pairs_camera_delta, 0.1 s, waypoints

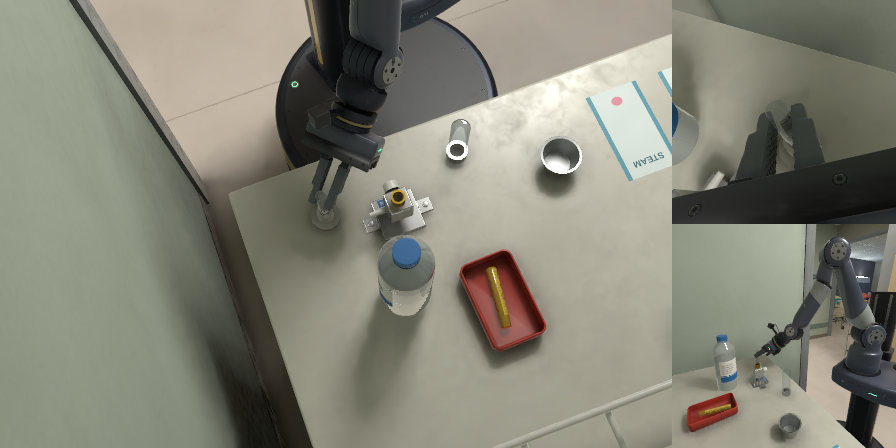R -20 -40 1224, -33 88 35, -88 -42 21, 15. Camera 1222, -7 -32 -95

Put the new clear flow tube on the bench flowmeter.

position x=+0 y=+1 z=-1 rotation rx=-0.2 ry=+0.2 rz=-0.5 grip=-6
